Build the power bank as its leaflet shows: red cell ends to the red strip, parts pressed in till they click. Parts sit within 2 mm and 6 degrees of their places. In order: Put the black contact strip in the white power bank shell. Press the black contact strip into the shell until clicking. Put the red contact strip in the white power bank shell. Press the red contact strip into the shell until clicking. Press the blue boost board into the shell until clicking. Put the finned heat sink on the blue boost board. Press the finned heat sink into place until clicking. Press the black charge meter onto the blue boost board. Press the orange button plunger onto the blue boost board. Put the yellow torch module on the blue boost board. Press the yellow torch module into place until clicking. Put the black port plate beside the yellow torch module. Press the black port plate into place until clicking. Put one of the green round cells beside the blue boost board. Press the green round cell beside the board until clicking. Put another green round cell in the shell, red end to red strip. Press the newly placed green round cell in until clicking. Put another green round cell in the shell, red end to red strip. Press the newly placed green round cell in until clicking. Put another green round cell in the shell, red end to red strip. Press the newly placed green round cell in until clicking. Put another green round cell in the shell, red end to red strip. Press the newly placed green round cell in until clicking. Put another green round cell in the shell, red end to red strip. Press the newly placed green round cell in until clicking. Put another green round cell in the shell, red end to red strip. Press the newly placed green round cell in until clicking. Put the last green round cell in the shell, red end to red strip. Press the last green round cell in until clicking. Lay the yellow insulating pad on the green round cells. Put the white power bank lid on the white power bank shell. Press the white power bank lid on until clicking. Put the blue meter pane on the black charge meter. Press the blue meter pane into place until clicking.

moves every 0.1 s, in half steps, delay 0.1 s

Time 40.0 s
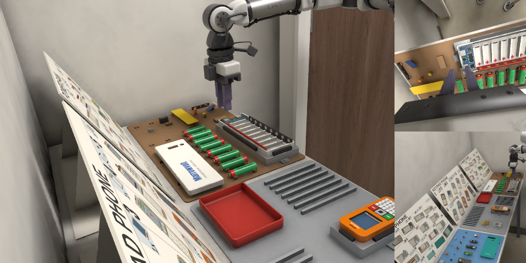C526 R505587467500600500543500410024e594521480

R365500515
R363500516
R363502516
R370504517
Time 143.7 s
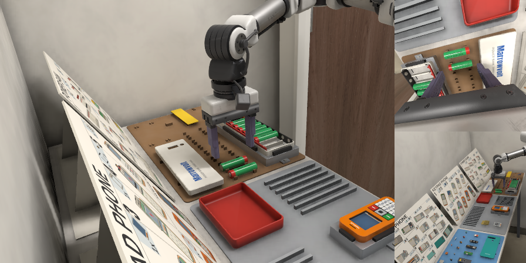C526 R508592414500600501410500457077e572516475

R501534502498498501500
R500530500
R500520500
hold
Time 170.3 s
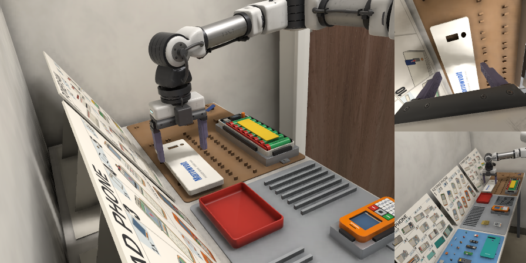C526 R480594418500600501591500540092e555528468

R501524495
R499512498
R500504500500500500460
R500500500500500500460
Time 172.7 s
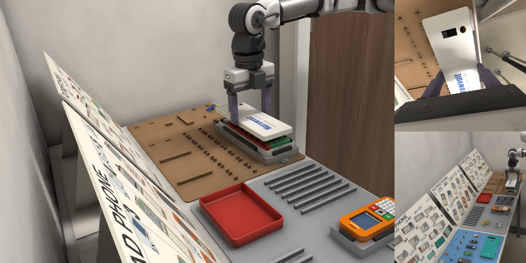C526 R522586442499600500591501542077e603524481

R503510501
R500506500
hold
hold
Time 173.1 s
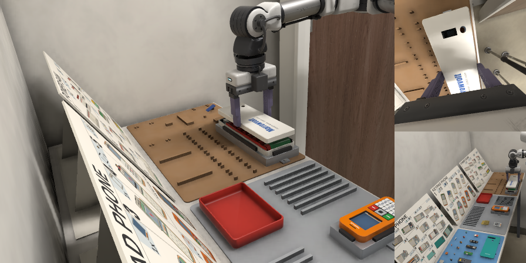C526 R523588443500600501591500542077e604524481

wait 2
R497504499502500496500
R496508498505500492500
R496510498504500491500
R497512499
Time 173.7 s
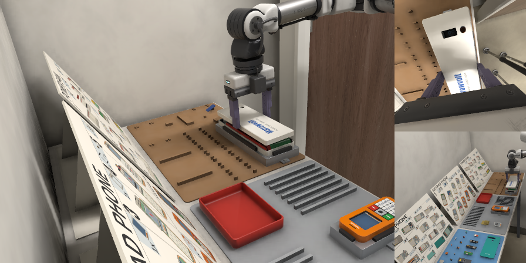C526 R522589442503600503591496542077e602524481

R500512500
R500514500
R505508501
R507504503
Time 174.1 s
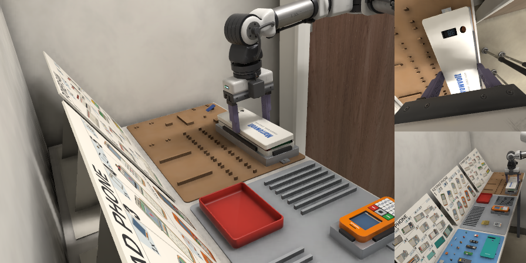C526 R522591442505600503591494542077e600525481

R507502503499500503500
R501502502499500505500
R501504502497500507500
R500504500497500507500
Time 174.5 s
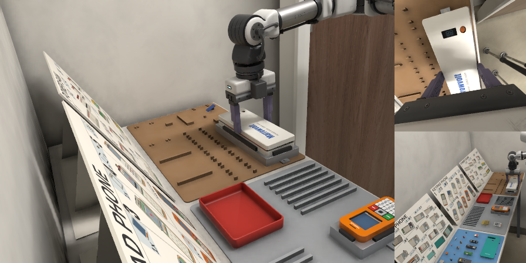C526 R523592443502600502591497542077e602525481

hold
R499504498498500501511
hold
hold
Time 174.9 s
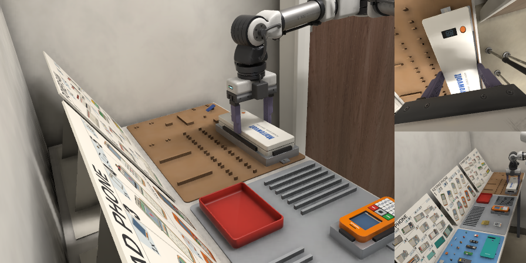C526 R523592443500600500591500542077e604527481

hold
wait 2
R500498500
R500488500
R500480500500500500466
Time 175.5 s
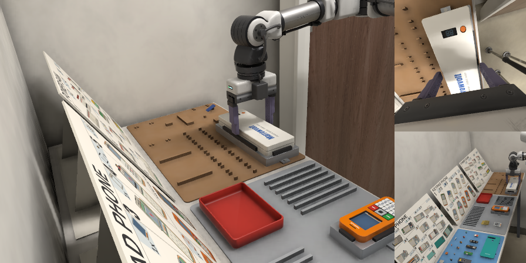C526 R523592443500600500591500542088e604527481

R500484500
hold
hold
hold
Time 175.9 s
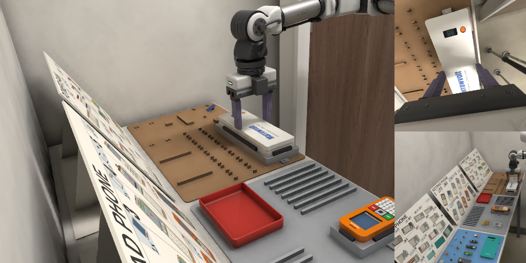C526 R523590443500600500591500542064e604526481

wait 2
R500502500
R500508500
R500514500e498514504
R499518498
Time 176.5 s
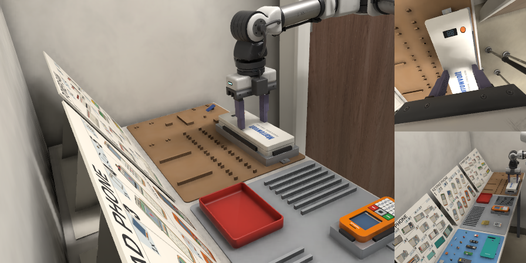C526 R523590443500600500591500542054e604526481

R499526498
R499534498
R499534498
hold
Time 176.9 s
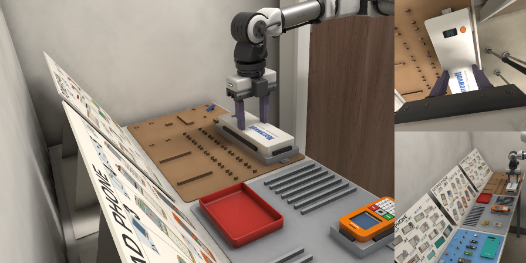C526 R523591443500600501591500542054e604527481

hold
R499526498
R500516500498500501476
R498498504500504500500
R494480513501510502500
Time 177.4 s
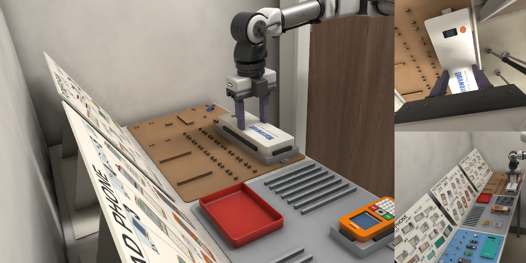C526 R523591443500600501591500542054e604527481

R484476540507528503500
R474480566512548505500
R462494592516568504500
R457500607520578502500e469490500
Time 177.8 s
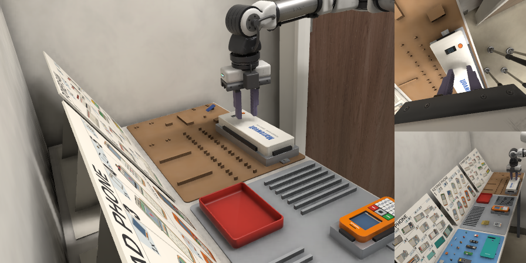C526 R519587452499600506598500520030e604523481

R453500616522584498500
R454500618521586497500
R452500619522588494500
R454502618520586490500
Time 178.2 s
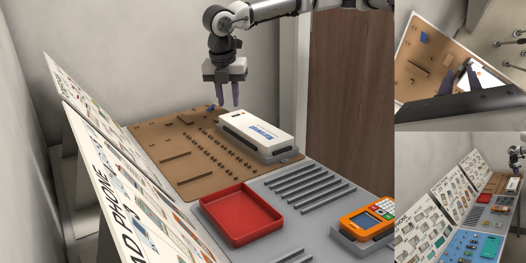C526 R510587475508598519593500462030e595521481

R453500614518584487500
R457502607515578486500
R466510583512562488500
R476520558508542490500
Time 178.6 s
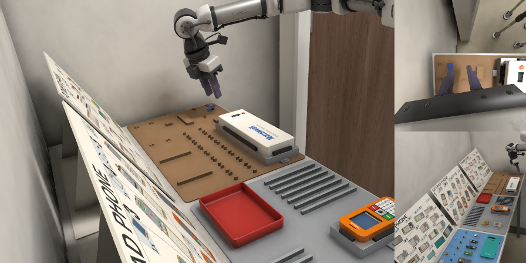C526 R501587497528594519558500418030e577521477

R488524530504522495500
R494520513
hold
R500504500502500499500
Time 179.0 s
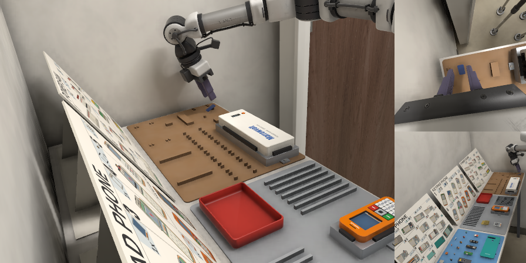C526 R499591503533593517545500411030e567524474

hold
R499500498500500500500
hold
R500500500
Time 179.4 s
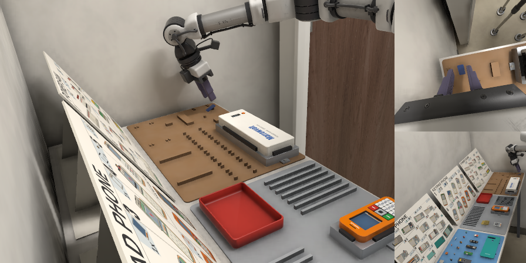C526 R499591503533593517545500411030e567524474

hold
hold
R500508500502502499500
R500516500502502496500
R500532500502504496500
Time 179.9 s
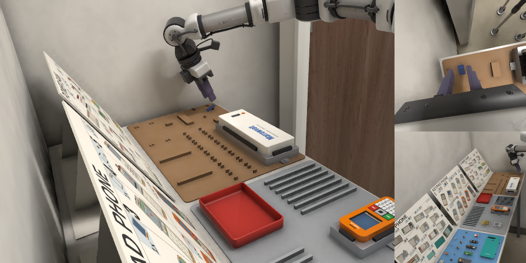C526 R499592503534593518545501411030e567525474

R500542500
R500540500502502499500
R500526500
R497512499
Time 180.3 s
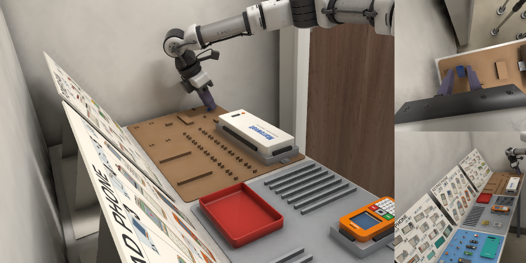C526 R499599503536592518543501410030e565528473

R499504498500500500497
R500500500500500500496
hold
R500500500500500500497
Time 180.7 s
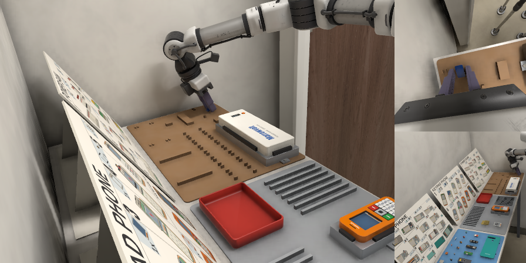C526 R499600503536592518543501410026e564529473

hold
R500500500500500500497
hold
R500500500500500500497
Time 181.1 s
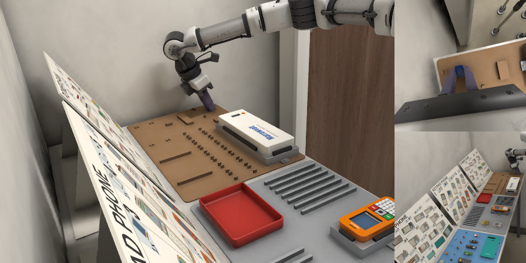C526 R499600503536592518543501410020e564529473

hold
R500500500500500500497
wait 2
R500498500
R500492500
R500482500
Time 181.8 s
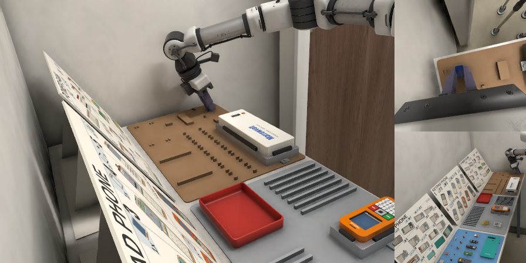C526 R499600503536592518543501410018e564529473

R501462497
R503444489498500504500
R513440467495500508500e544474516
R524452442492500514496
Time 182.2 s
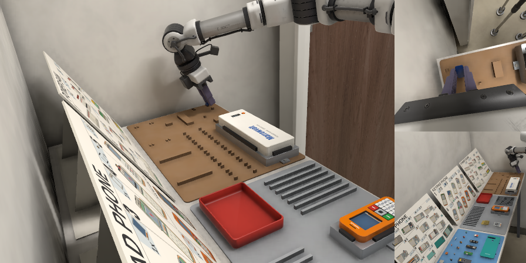C526 R499594502535592518543501410018e566525473

R532472413489500521508
R540488395486502527500
R544498383485502530500
R544500383484502528500
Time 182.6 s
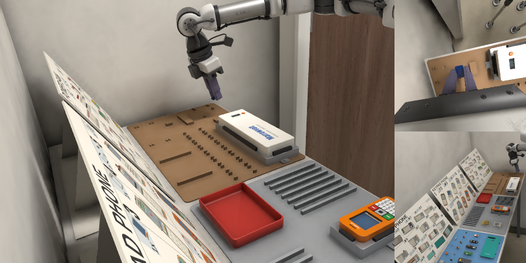C526 R505587486522597512543502410018e582523479

R538500391485500525500
R534502408485500523500
R523506437490500515500
R512510465493500509500
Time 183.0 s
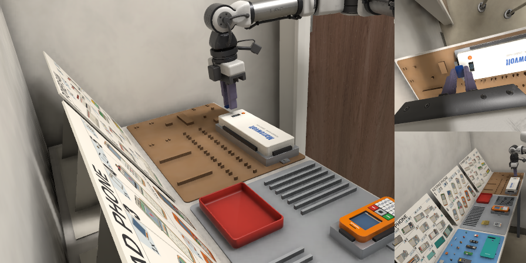C526 R513587466504600503543502410018e599526481

R503512486
R500510496
R500506500
hold
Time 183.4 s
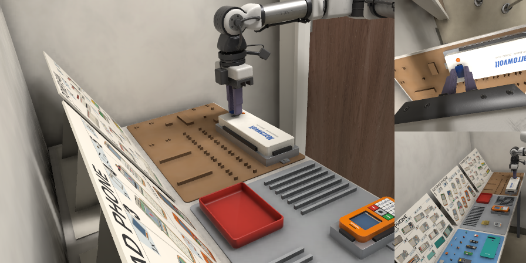C526 R514589461500600501543501410018e602528481

hold
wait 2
R500502500501502502500
R500506500499502503500
R500508500
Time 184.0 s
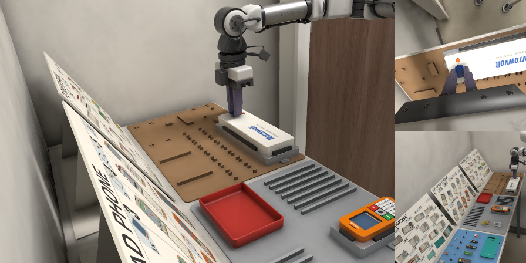C526 R514589461499600501542501409018e602528481

R500508500500500500510
R500506500500500500506
hold
hold
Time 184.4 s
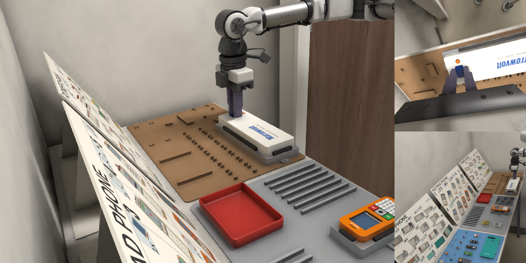C526 R514591461499600500542501409018e603529481

hold
hold
R500498500
R500494500
R500490500500500500497
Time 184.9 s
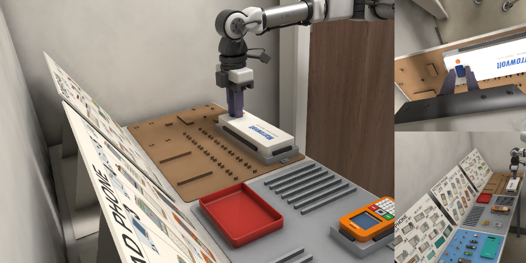C526 R514591461499600500542501409024e603529481

R500492500
R500496500500500500497
hold
R500500500500500500497
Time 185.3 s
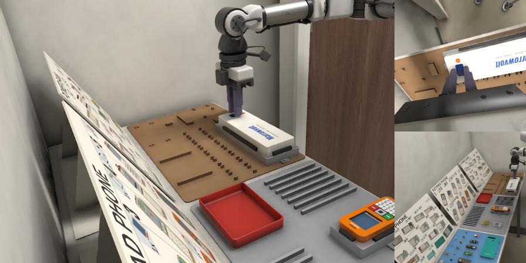C526 R514589461499600500542501409018e603529481

hold
R500500500500500500497
hold
R500500500500500500497
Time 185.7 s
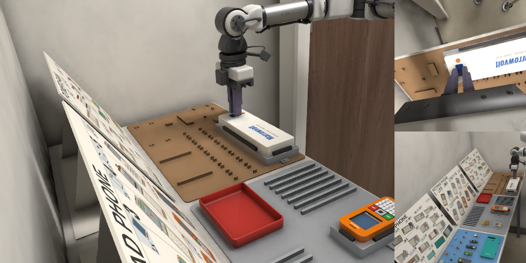C526 R514589461499600500542501409012e603529481

hold
R500500500500500500497
hold
hold
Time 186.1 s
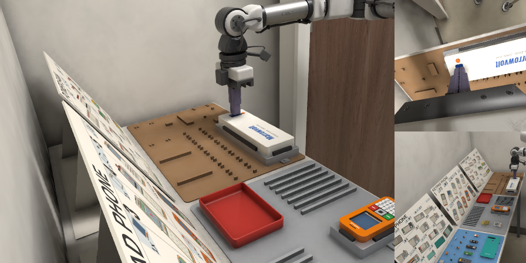C526 R514589461499600500542501409000e603529481

R500504500
R500508500
R500514500
R500516500
R500524500
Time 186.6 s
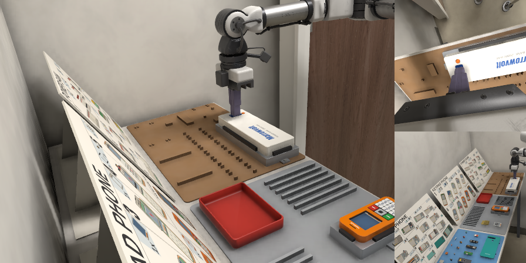C526 R514590461499600500542501409000e603529481

R500530500
R500530500
hold
hold
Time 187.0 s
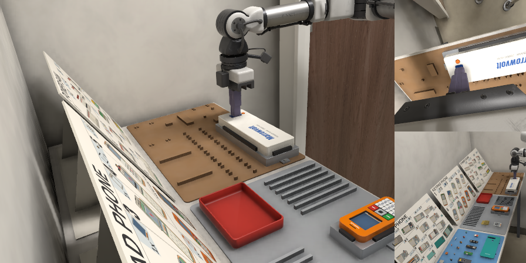C526 R514590461498600501542501409000e603529481

R500524500
R498512501499500498540
R492488498499500498540e491498501
R483458494500500500540
R470428485500500500540
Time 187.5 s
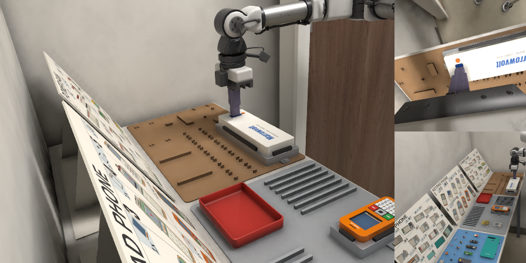C526 R513589461499600500542501409001e602529481

R464414482500500500540
R473418486500500500540
R485428495500500500540
R497448499500500500529
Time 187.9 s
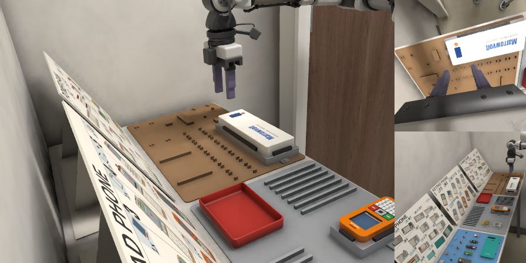C526 R508573458499600500542501409059e596522481

R500468500
hold
hold
hold
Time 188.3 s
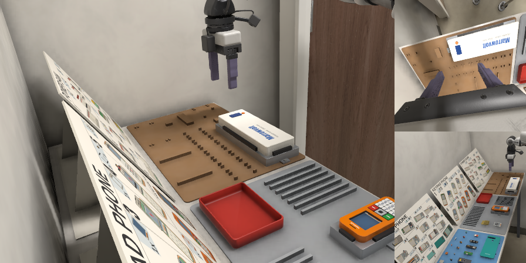C526 R508567458499600500542501409080e595518480

hold
hold
hold
hold
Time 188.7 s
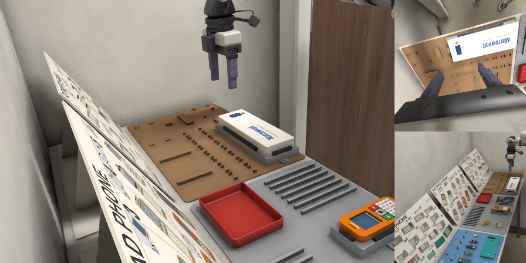C526 R508567458499600500542501409080e595518480

hold
hold
hold
hold
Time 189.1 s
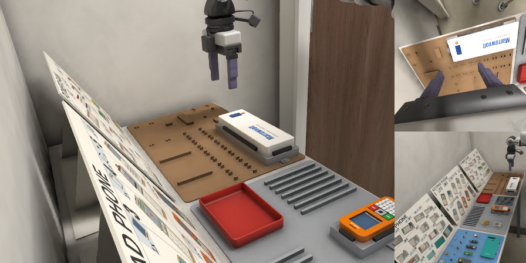C526 R508567458499600500542501409080e595518480

done
